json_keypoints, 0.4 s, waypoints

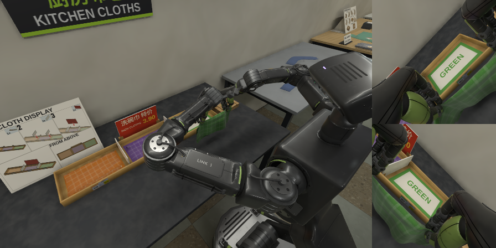R 474 -77 193, -1 1 -100, 98 19 -1, 1, tips 15 29 124, 21 44 123, 5 46 125, -13 47 122, -28 49 109. L 479 83 192, 0 0 -100, -98 21 0, 0, tips 15 -33 124, 20 -45 124, 4 -44 124, -13 -47 122, -28 -49 109. Base. Camera -19 536 764, 60 -44 -66, -61 -80 -2
{"right": {"points": [475.3, -78.3, 313.3, 464.3, -79.3, 193.3, 484.5, -75.4, 193.2], "thumb": [15.1, 29.1, 123.8], "index": [20.5, 43.8, 123.2], "middle": [4.5, 45.7, 124.9], "ring": [-12.7, 47.1, 121.7], "little": [-27.6, 49.0, 108.8]}, "left": {"points": [478.8, 82.8, 312.3, 468.9, 85.0, 192.3, 488.5, 80.8, 192.3], "thumb": [15.0, -32.6, 123.8], "index": [20.4, -45.3, 123.7], "middle": [4.1, -43.9, 124.2], "ring": [-12.6, -47.1, 121.9], "little": [-27.9, -48.7, 109.4]}, "base": [0.0, 0.0, 0.000]}

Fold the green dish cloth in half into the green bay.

{"right": {"points": [475.1, -76.3, 313.5, 464.5, -77.4, 193.6, 484.1, -73.7, 193.5], "thumb": [16.0, 38.5, 121.4], "index": [19.7, 41.1, 122.5], "middle": [3.9, 44.0, 123.8], "ring": [-12.7, 47.8, 121.7], "little": [-27.5, 48.8, 108.7]}, "left": {"points": [478.7, 84.9, 312.2, 468.8, 86.8, 192.2, 488.4, 82.6, 192.2], "thumb": [15.8, -40.1, 121.4], "index": [19.9, -41.4, 122.2], "ring": [-12.6, -47.4, 121.8], "little": [-27.9, -48.6, 109.4]}, "base": [0.0, -7.4, 0.000]}
